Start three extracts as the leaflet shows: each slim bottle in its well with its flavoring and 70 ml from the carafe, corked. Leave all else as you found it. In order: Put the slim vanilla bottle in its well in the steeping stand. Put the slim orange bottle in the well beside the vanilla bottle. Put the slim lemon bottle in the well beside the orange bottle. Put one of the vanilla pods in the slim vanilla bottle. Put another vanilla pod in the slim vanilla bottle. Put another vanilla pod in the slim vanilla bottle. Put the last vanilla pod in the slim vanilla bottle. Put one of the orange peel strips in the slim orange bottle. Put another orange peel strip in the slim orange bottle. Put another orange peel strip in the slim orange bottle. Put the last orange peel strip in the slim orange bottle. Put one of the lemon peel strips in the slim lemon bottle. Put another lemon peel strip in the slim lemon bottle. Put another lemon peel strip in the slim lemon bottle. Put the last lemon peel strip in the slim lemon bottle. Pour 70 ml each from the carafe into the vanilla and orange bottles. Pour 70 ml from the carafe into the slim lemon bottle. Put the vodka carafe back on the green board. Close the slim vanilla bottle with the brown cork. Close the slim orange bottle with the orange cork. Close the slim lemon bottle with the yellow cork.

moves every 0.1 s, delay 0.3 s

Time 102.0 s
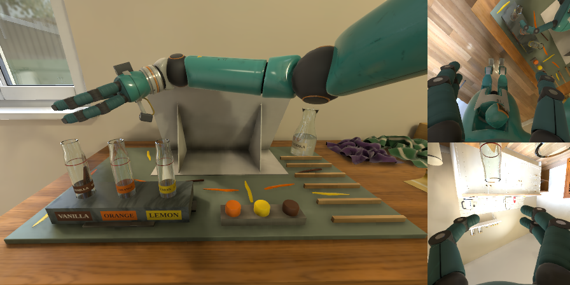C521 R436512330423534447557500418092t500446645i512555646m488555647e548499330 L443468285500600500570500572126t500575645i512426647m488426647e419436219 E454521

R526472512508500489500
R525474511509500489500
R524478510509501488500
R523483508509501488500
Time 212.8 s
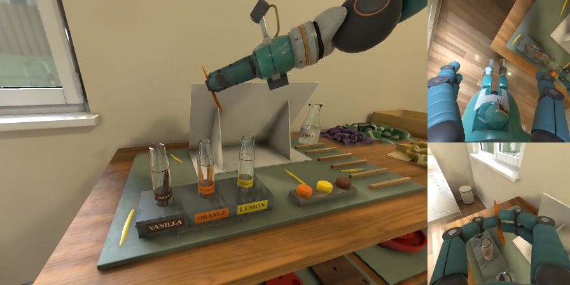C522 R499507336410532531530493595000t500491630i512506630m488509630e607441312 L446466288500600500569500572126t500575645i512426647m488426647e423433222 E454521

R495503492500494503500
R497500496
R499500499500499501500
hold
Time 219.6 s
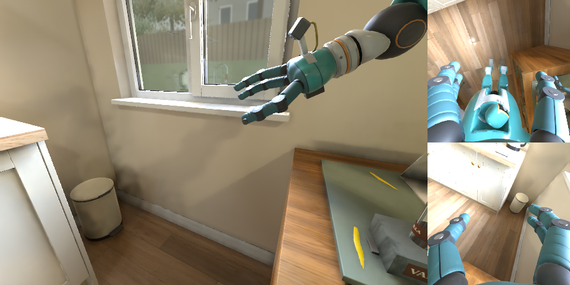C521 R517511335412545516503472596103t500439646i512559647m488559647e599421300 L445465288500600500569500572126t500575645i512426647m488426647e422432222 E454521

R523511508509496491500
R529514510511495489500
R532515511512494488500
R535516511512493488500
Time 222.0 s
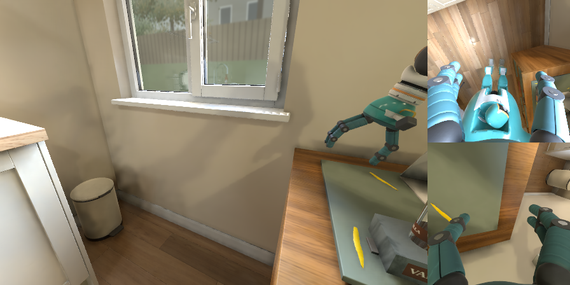C521 R599547356476594525407470522103t500439646i512559647m488559647e600429307 L445465288500600500569500572126t500575645i512426647m488426647e421432222 E454521

R511506503501496495500
R505503501
R501501500500500499500
hold
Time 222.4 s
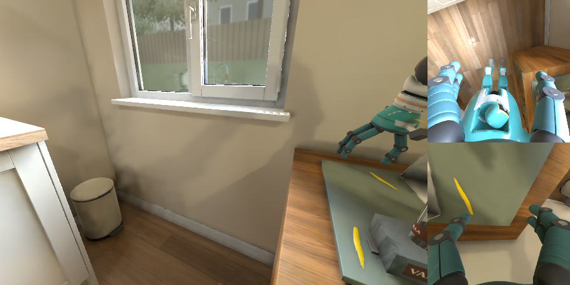C521 R609552359486596526402483510103t500439646i512559647m488559647e601432309 L445465288500600500569500572126t500575645i512426647m488426647e421432222 E454521

hold
R500503500
R499507501
R499512501
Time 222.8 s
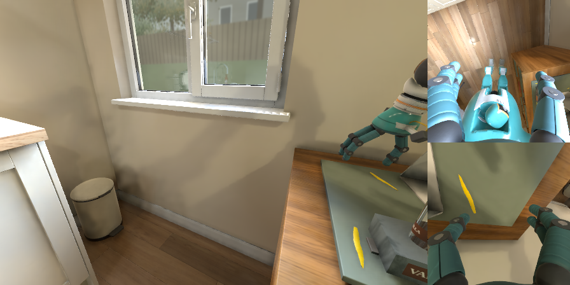C521 R610553359487596526402485509103t500439646i512559647m488559647e601433309 L445465288500600500569500572126t500575645i512426647m488426647e421432222 E454521

R499517500500500499500
R499518500
R500515500
R500511500
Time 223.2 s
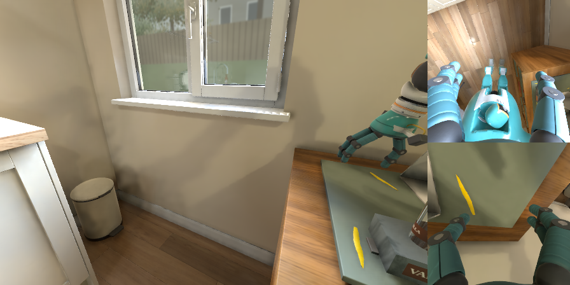C521 R610558359488596526402485509103t500439646i512559647m488559647e603436310 L445465288500600500569500572126t500575645i512426647m488426647e421432222 E454521

R500507500
R500503500
hold
hold
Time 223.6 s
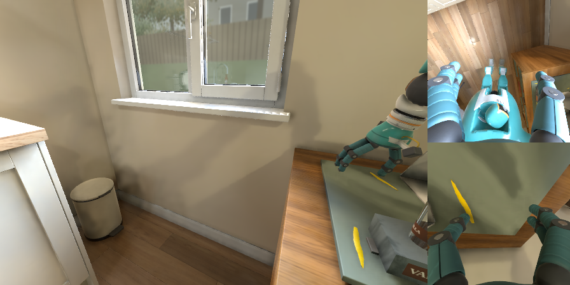C521 R610562359488596526401485509103t500439646i512559647m488559647e605441311 L445465288500600500569500572126t500575645i512426647m488426647e421432222 E454521

R500501500
hold
R500502500
hold
R500502500
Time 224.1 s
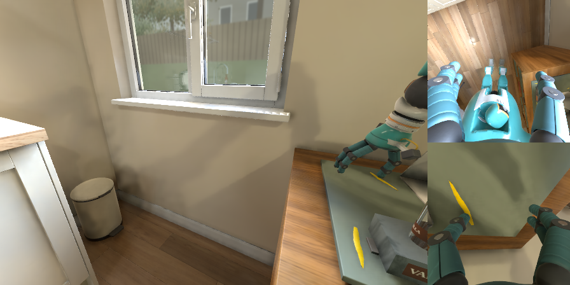C521 R610563359488596526401485509103t500439646i512559647m488559647e605441311 L445465288500600500569500572126t500575645i512426647m488426647e421432222 E454521

Rt500500499
hold
hold
R498501501t500501500
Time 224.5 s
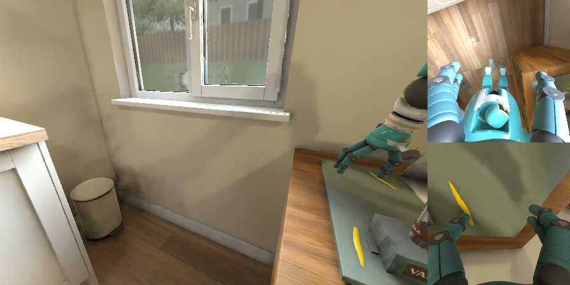C521 R610563359489596526401486509103t500439645i512559647m488559647e605441312 L445465288500600500569500572126t500575645i512426647m488426647e421432222 E454521

R495501502
R490501505
R486501507
R485501508t500502501
R488501507
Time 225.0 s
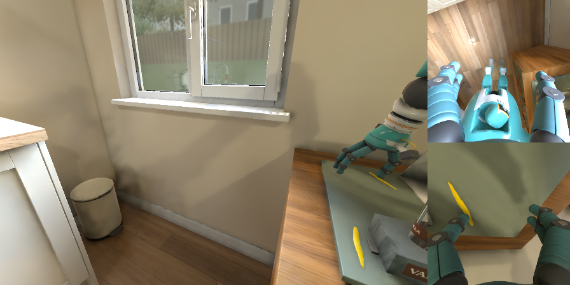C521 R609564360489596526401486509104t500438645i512559647m488559647e605441312 L445465288500600500569500572126t500575645i512426647m488426647e421432222 E454521

R492501504
R496502502t500503501
hold
hold
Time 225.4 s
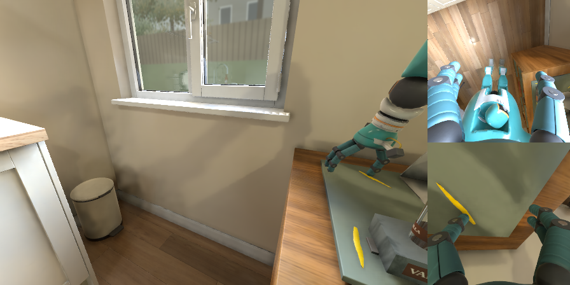C521 R604564362489596525401486509104t500438645i512559647m488559647e603441313 L445465288500600500569500572126t500575645i512426647m488426647e421432222 E454521

R500497500t500503501
R500494501501500502500t500504501
R500489501501501502500t500501500
R500486500500501502500t500499499e492487498
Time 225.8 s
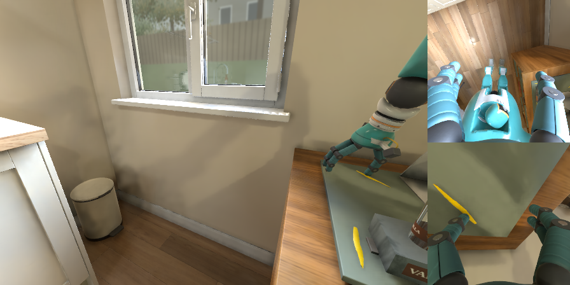C521 R603564362489596525401487509103t500439646i512559647m488559647e603441313 L445465288500600500569500572126t500575645i512426647m488426647e421432222 E454521

R500486500e490489500
R500490500
Rt500499500
hold
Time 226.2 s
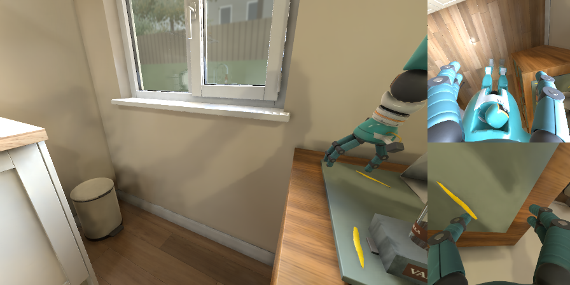C521 R603558363487596526402484510102t500441646i512559647m488559647e600437312 L445465288500600500569500572126t500575645i512426647m488426647e421432222 E454521

R501500500
hold
R500500500t500505500i500496500m500496500
R498499500500501501500t500512500i500488500m500488500
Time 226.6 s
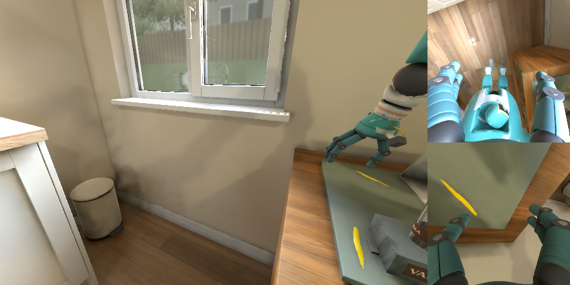C521 R603556363487596526402484510103t500439645i512559647m488559647e600436312 L445465288500600500569500572126t500575645i512426647m488426647e421432222 E454521

R496498499500503503500t500512500i500488500m500488500
R494497498499506505500i500488499m500488499
R490497498498509508500t500504500i500488492m500488492
R487497497498512510500t500504500i500487488m500488488
R485497496498514511500t500506496i500488486m500488486
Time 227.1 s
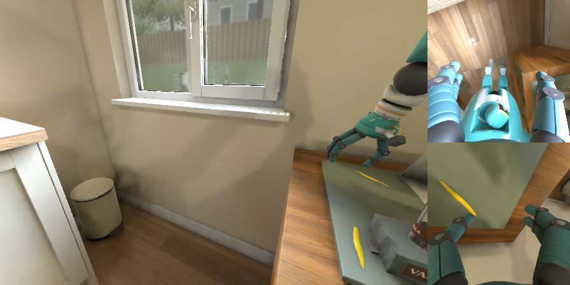C521 R602556362485595527403481513081t500450645i512549646m488549647e600435312 L445465288500600500569500572126t500575645i512426647m488426647e421432222 E454521

R485496497498514511500t500508492i500489491m500489491
R485496497498515512500t500509489i500490496m500489496
R485497497498515512500t500512488i500491499m500491499
R485496498497514512500t500510491
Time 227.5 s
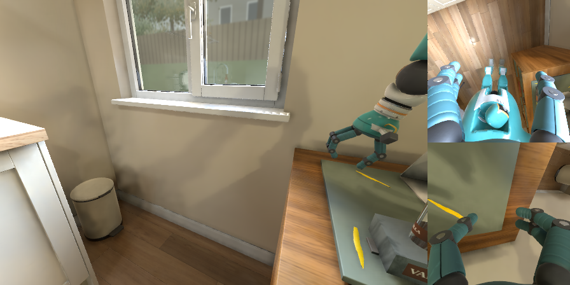C521 R596554361476593528411467531058t500457643i512532633m488532633e601434310 L445465288500600500569500572126t500575645i512426647m488426647e421432222 E454521

R486495500497514512500t500507496i500495500m500494500
R486494501498514512500t500505499i500496500
R486494501498515512500t500505500
R487494501498514512500t500506500
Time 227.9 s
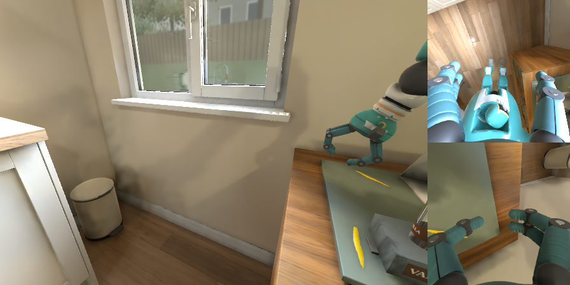C521 R589552361466589531427454551035t500470630i512522631m488522631e602434309 L445465288500600500569500572126t500575645i512426647m488426647e421432222 E454521

R487494502498514512500t500503499i500499499m500499499
R487493503497514513500t500504499i500498499m500497499
R489492504497514513500t500500499i500499500m500499500
R490492504498514512500t500502500i500498500m500499500
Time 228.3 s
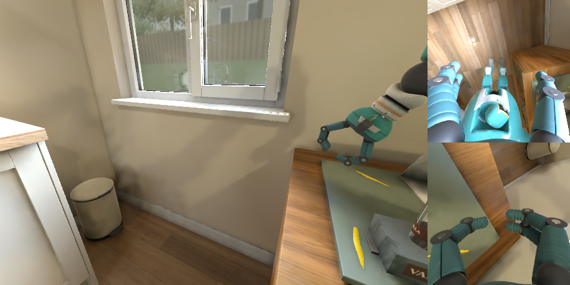C521 R583549361458583537449445566025t500476630i512519631m488519631e604434308 L445465288500600500569500572126t500575645i512426647m488426647e421432222 E454521

R490492504498514512500t500502501i500501501m500501501
R490492505498514512500i500501500m500501500
R491492506498514512500
R492492506498514513500
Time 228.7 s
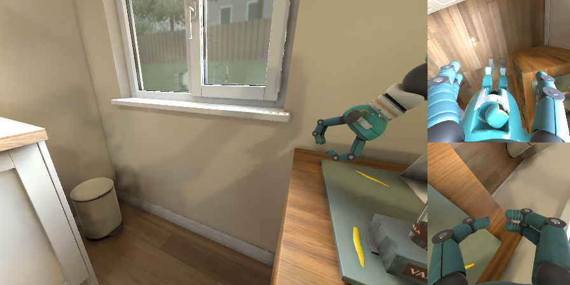C521 R578546363451576544476440576022t500478629i512517630m488517630e604434307 L445465288500600500569500572126t500575645i512426647m488426647e421432222 E454521

R494492506498514513500
R494491507498514512500
R494491507497514512500
R496491507497514513500
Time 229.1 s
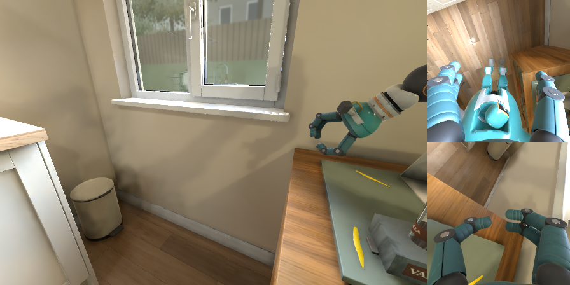C521 R574542366448567553505441580021t500480630i512518630m488518631e605434307 L445465288500600500569500572126t500575645i512426647m488426647e421432222 E454521

R497492507498514513500
R497492508498514513500
R498492508498514513500
R500492508498514512500
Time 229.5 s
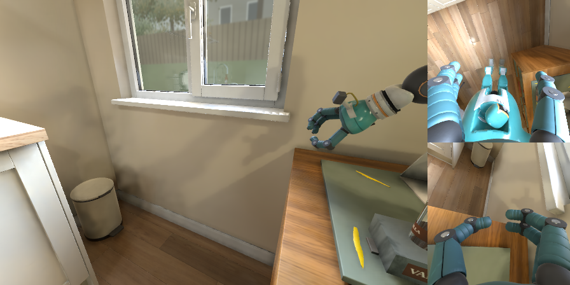C521 R572538370448560561532447579021t500480630i512518630m488518631e606434307 L445465288500600500569500572126t500575645i512426647m488426647e421432222 E454521

R500493508498514512500
R501493508498513512500
R502494507498513513500
R503494507498514513500
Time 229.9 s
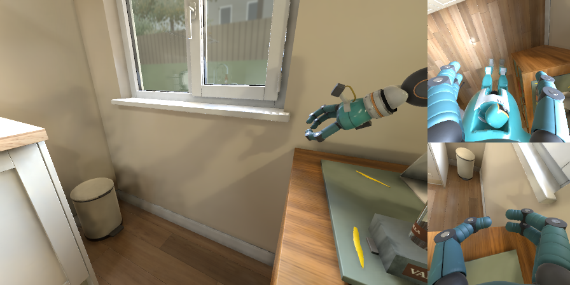C521 R572534373452552571558458570021t500480630i512518630m488518631e606434307 L445465288500600500569500572126t500575645i512426647m488426647e421432222 E454521

R503494507497514512500
R504495507497514512500
R505496507498514513500
R506497507498514513500
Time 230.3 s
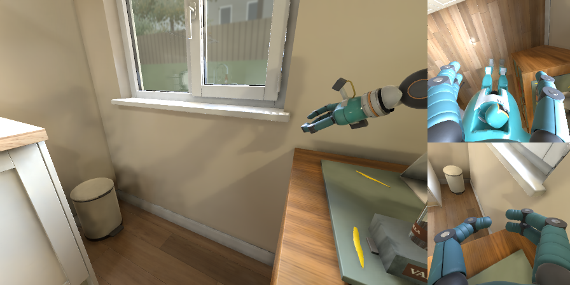C521 R573531377458545578577473557021t500480630i512518630m488518631e607435306 L445465288500600500569500572126t500575645i512426647m488426647e421432222 E454521

R506497506498514512500
R507497506497514512500
R507498505497514512500
R507499505497514512500
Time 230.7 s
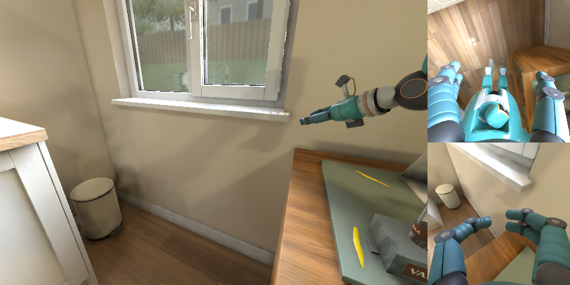C521 R576529380466541585591492540021t500480630i512518630m488518631e607436307 L445465288500600500569500572126t500575645i512426647m488426647e421432222 E454521

R508500504497515512500
R508501504498514511500
R505501502499508507500
hold
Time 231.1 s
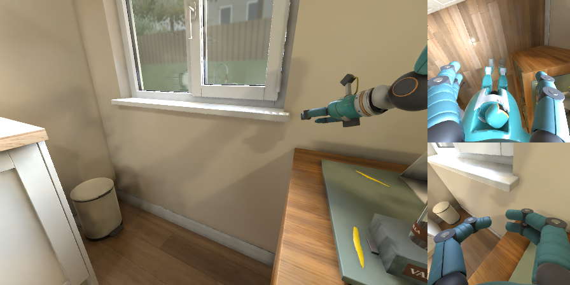C521 R579529382478539589597511520021t500480630i512518630m488518631e608437307 L445465288500600500569500572126t500575645i512426647m488426647e421432222 E454521

R500500500500501500500
R500500500
hold
R501500501500501501500
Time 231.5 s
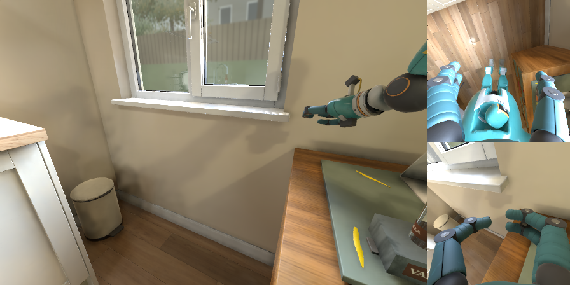C521 R581529383484539591598519509021t500480630i512518630m488518631e608437307 L445465288500600500569500572126t500575645i512426647m488426647e421432222 E454521

R504501501499506505500
R507502502497511509500
R508503502497514511500
R508504502497514512500
